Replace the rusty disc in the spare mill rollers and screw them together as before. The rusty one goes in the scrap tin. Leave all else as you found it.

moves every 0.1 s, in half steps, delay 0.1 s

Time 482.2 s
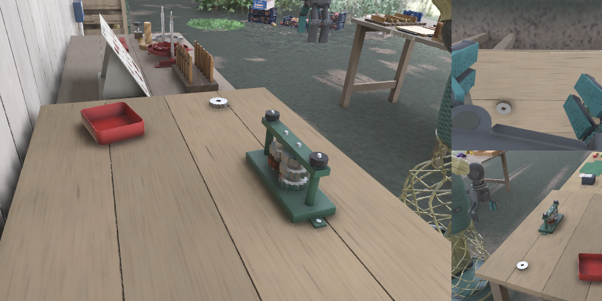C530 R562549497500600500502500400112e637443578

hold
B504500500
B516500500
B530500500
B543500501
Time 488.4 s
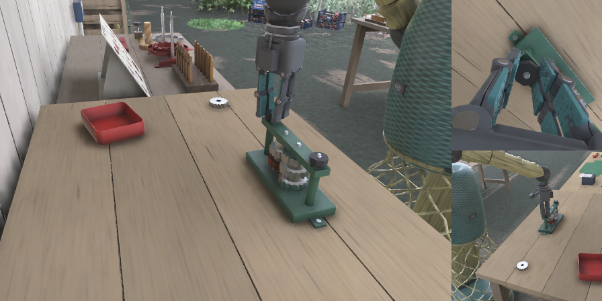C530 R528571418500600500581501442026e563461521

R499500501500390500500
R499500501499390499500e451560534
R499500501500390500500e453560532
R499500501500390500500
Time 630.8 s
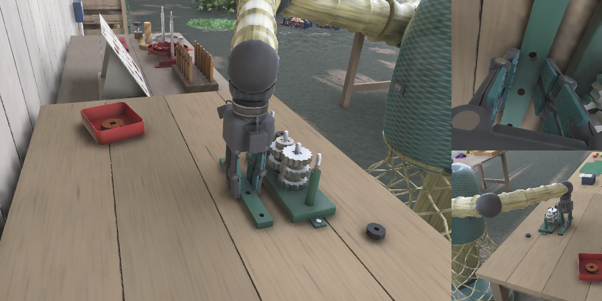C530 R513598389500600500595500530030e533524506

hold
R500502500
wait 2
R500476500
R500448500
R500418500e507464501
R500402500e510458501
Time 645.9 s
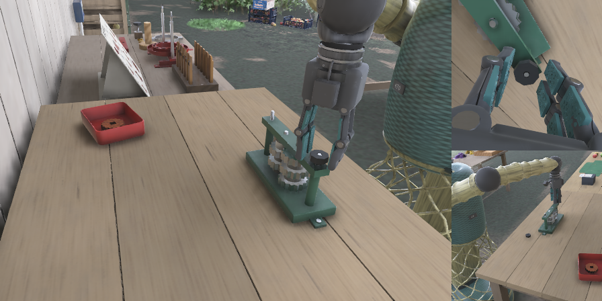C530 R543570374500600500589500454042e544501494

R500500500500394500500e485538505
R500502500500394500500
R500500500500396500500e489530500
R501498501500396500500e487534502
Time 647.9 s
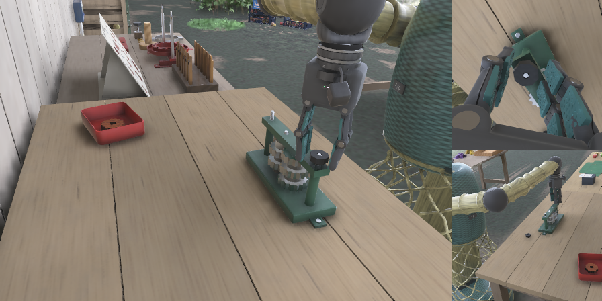C530 R543570374500600500412500548042e537523494

R500500500500500500461
hold
R500498500500524500500e500502500
R500498500500566500500e501494501
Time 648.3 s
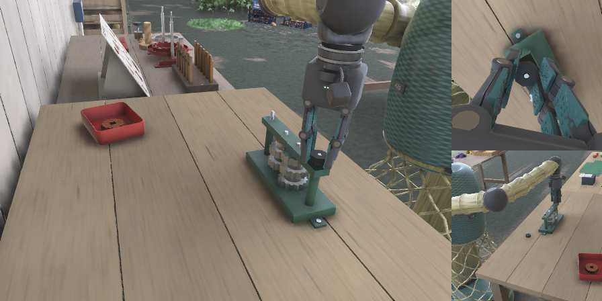C530 R543570374500600500412500548027e537523494

R500498500500594500500e503484503
R500498500501602501500e506478500
R500498500500604500500e504478501
R500498500500606500500e506476503
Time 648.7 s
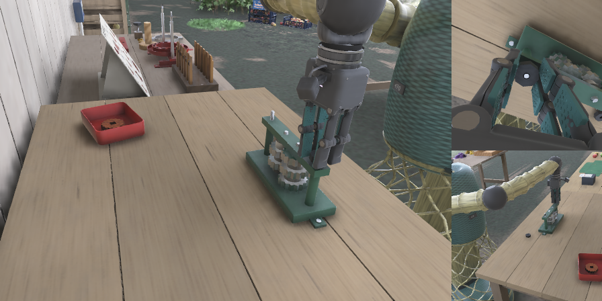C530 R543570374500600500464500593027e537521494

R500498500501606501500e507474501
R500498500500604500500
R501498499500604500500e507474501
R501498499501604501500e508476500
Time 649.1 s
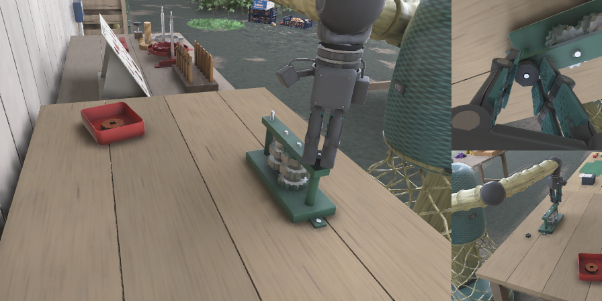C530 R542570374500600500541500591027e539515495

R501498499500604500500e510472498
R501498499500606500500e510470498
R501498499500606500500e510470498
R501498499500604500500e513468498
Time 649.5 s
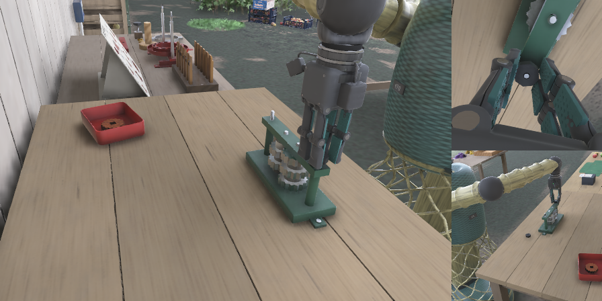C530 R543570374500600500590500544027e540510495

R501498499500604500500e514466497
R501498499500604500500e515466495
R500498497500606500500e517464497
R500498497500606500500e518464495
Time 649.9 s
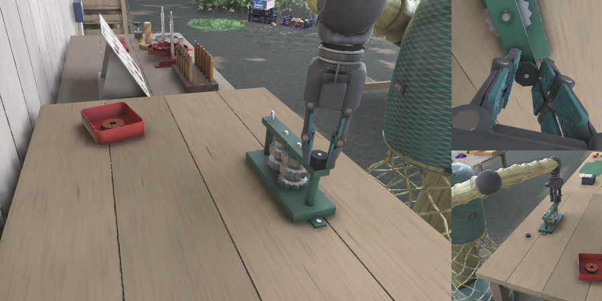C530 R543570374500600500591500459027e543502494

R500498497500604500500e520462494
R501498499500604500500e521460495
R501498499500604500500e524458492
R501498499500604500500e525458491
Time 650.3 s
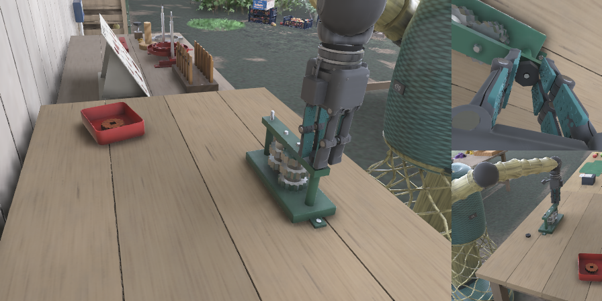C530 R543570374500600500536500407027e547495493

R501498499501604501500e528458491
R501498499501606501500
R501498499500582500500e525466491
R500498500500540500500
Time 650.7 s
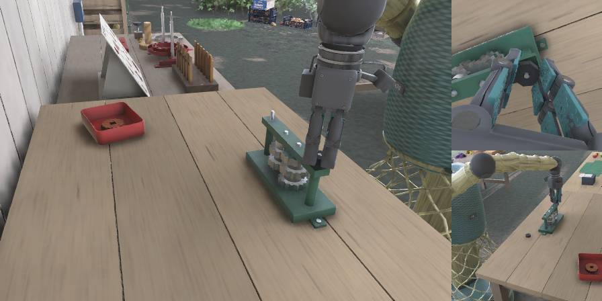C530 R543570374500600500461500408027e554485491

hold
hold
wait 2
R501498499500500500515
hold
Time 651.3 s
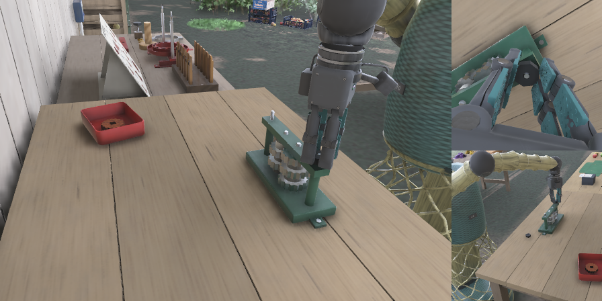C530 R543570374500600500452500412027e555483490

hold
hold
R499500501500476500500
R499500501500434500500e480528509
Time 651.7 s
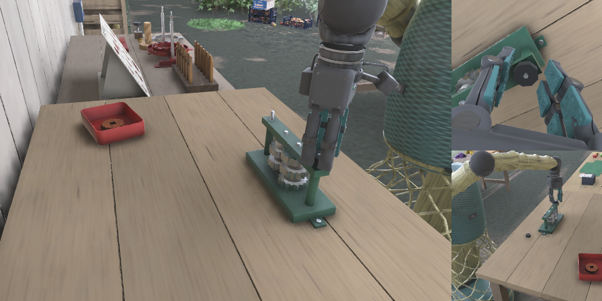C530 R543570374500600500452500412042e555483490

R500500500500406500500e469542512
R500500500500396500500e469544512
R500498500500396500500e472544509
R503500500500396500500
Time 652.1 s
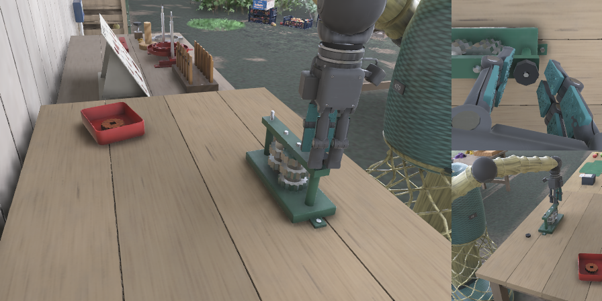C530 R542570374500600500511500401042e550490492

R500500500500396500500e479538505
R500500500500396500500e479540505
R500500500500396500500e482538505
R500502500500394500500e483538503
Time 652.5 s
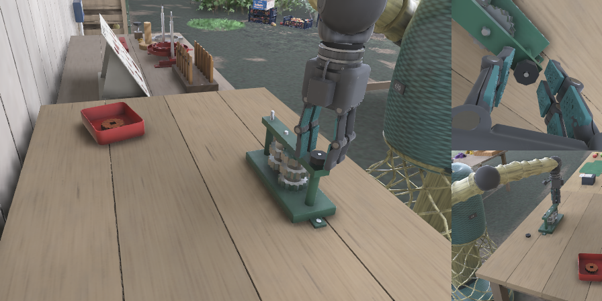C530 R543570374500600500578500437042e545499494

R500500500500394500500e484536502
R500500500500396500500e487532502
R500500500499396501500e489530500
R500500500500396500500e490528502
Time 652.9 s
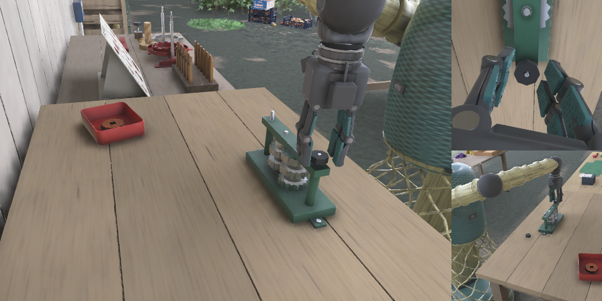C530 R543570374500600500599500511042e541507494

R500500500500396500500e490530499
R500500500500396500500e490530499
R500500500500396500500e492528500
R500500500500396500500e494522500
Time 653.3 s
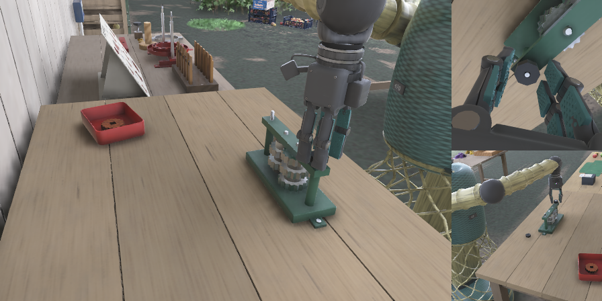C530 R543570374500600500562500578042e539514494

R501500501500394500500e494522500
R500500500500394503500e494524497
R500500500499396501500e494524497
R501500499500396500500e496522499
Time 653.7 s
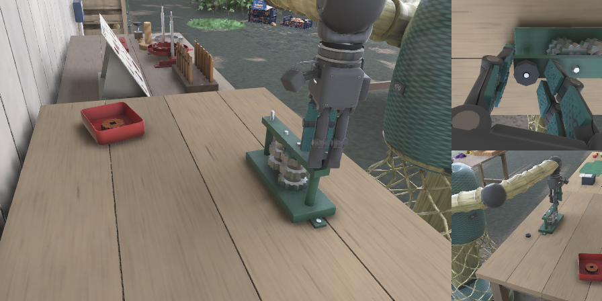C530 R543570374500600500489500599042e538519494

R500500500500396500500e496520496
R500500500500396500500e496520499
R500500500500418500500
R500500500500460500500
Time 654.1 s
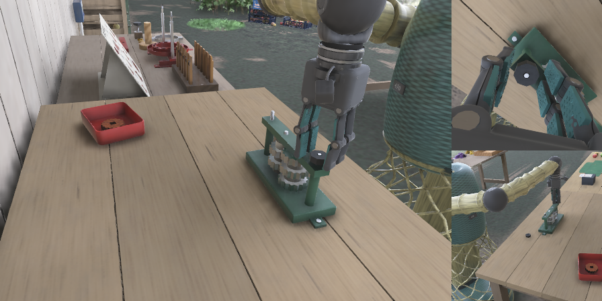C530 R543570374500600500422500563042e537523494

hold
hold
R501500501500500500460
R501500501500500500460
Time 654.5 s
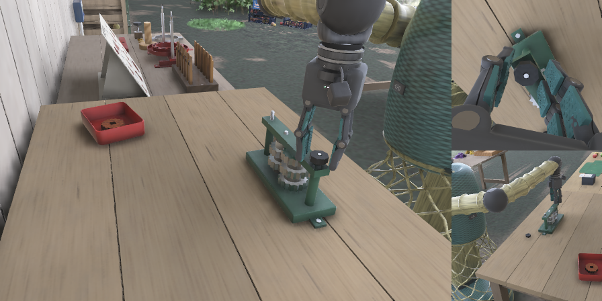C530 R543570374500600500412500548042e537524494

R500498500500502500460
hold
R500500500500508500500e500502497
R500500500500544500500e500500500
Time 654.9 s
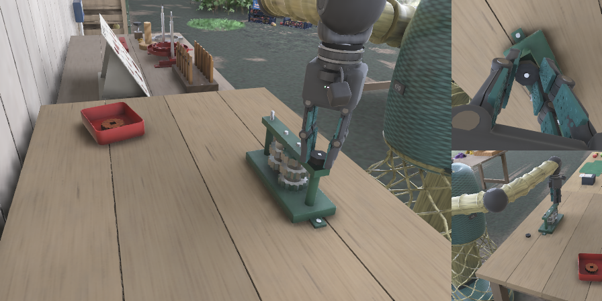C530 R543570374500600500412500548027e537523494

R500500500500582500500
R500498500500600500500e504480501
R500498500500604500500e504482498
R500498500500606500500e504480501
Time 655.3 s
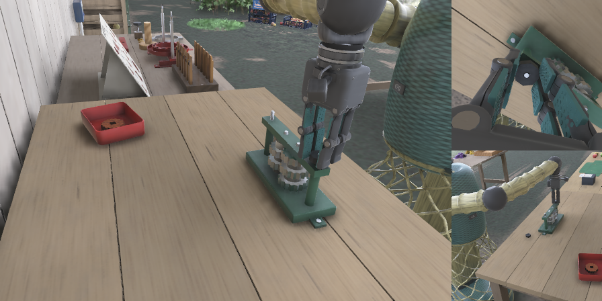C530 R543570374500600500447500585026e537521494

R500498500500606500500e504480501
R500498500500606500500
R500498500500606500500e507474501
R500498500500606500500
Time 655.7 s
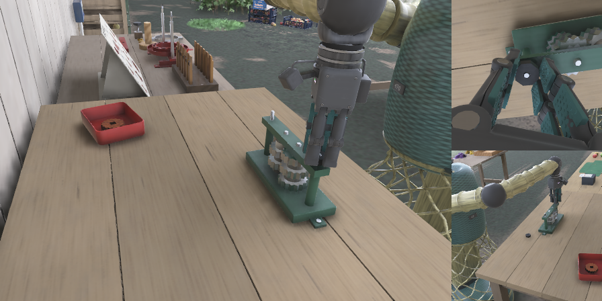C530 R543570374500600500523500597026e538516494

R500498500500604500500e508474500
R500498500500604500500e507476501
R500498500500606500500e510472498
R500498500500606500500e511468497
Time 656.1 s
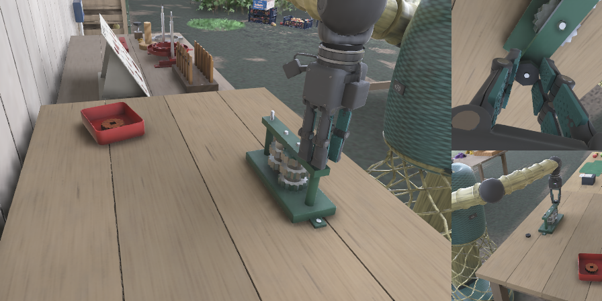C530 R543570374500600500585500552026e540511495

R500498500500606500500e513468498
R501498499500606500500e514466497
R501498499500604500500
R501498499500604500500e517464497
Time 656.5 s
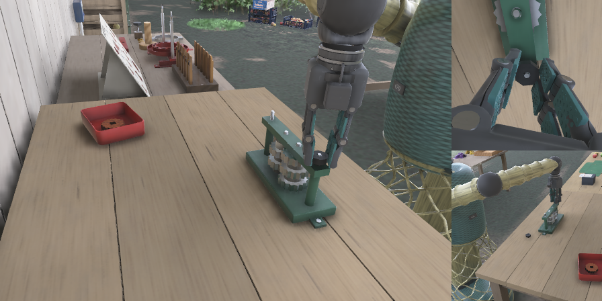C530 R543570374500600500599500486026e543504494

R501498499500606500500e517466497
R500498500500606500500e518464495
R501498499500606500500e521460495
R501498499500604500500e524460492
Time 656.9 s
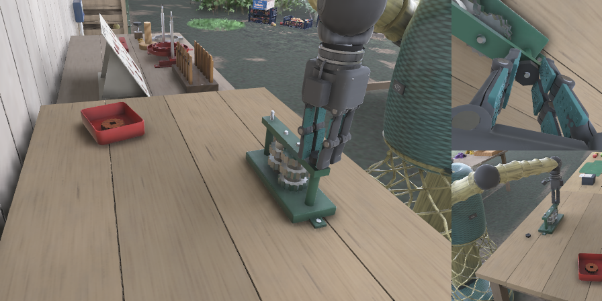C530 R543570374500600500551500414026e546496493

R501498499500604500500e527458492
R501498499500606500500e528458491
R501498499500606500500e531456488
R501498499500604500500e534456488
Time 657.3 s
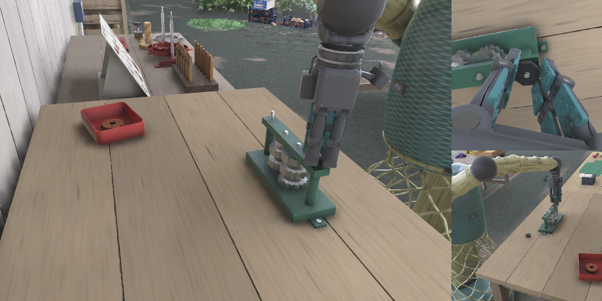C530 R542570374500600500475500403026e552487491

R501498499500598500500e534460488
R501498499500562500500
R501498499501522501500
hold
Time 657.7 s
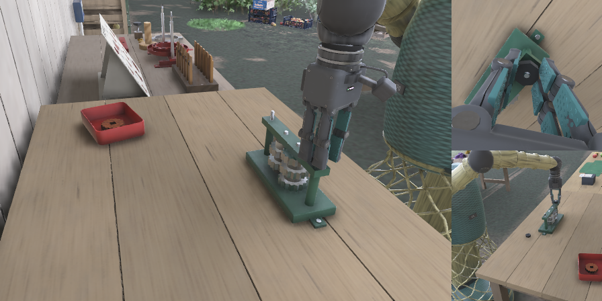C530 R542570374500600500421500438026e558480489

hold
R501498499500498500515
hold
hold
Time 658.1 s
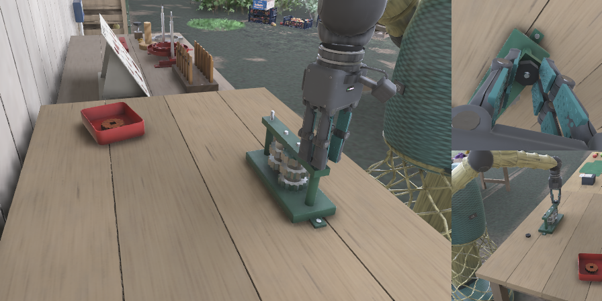C530 R543570374500600500420500440031e559479488

R500498500500500500500
R499498501500494500500
R501500501500456500500e480520509
R501500501500416500500
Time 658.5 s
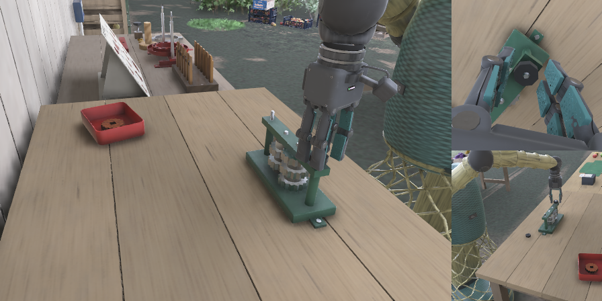C530 R543570374500600500421500438042e559479488

R499502501500398500500e464544515
R500500500500396500500
R500500500500396500500e469546512
R500500500500396500500
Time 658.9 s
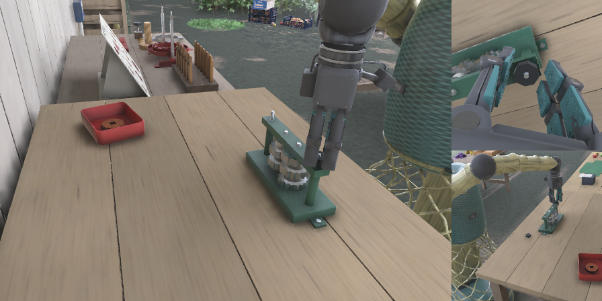C530 R543570374500600500479500402042e552487491

R500502500500396500500e473544508
R500500500500396500500e475544506
R500500500500396500500
R500500500500396500500e482538505
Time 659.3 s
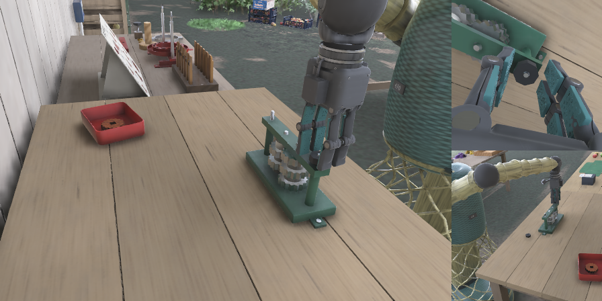C530 R543570374500600500554500416042e546497494

R500498500500396500500e482540502
R500500500500394500500e484536502
R500500500500396500500e487532502
R500500500501396501500e489532500
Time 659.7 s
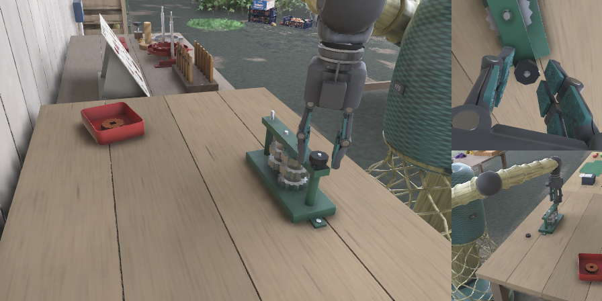C530 R543570374500600500598500479042e542505494

R500500500501396501500e489532500
R500500500500396500500
R500500500500396500500e490528502
R500500500500394500500e490532502
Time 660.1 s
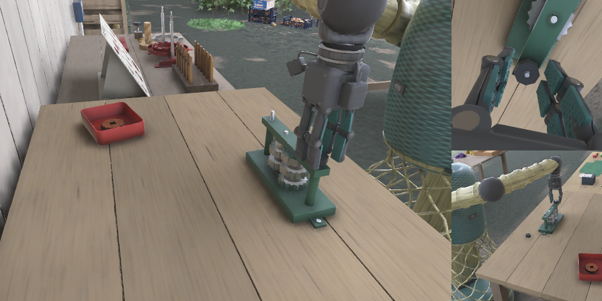C530 R543570374500600500584500554042e540511494

R500502500500394500500e493528499
R500500500500396500500e494522500
R500498500500396500500e494522497
R500500500500396500500e494524497
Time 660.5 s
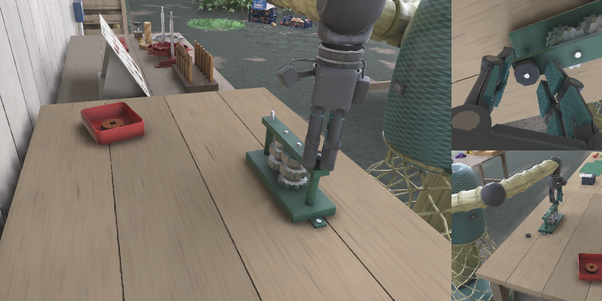C530 R542570374500600500521500598042e538517494

R500502500500396500500e494524500
R500500500500396500500e496520499
R503498500500396500500e497518497
R501500499500394500500e497520497
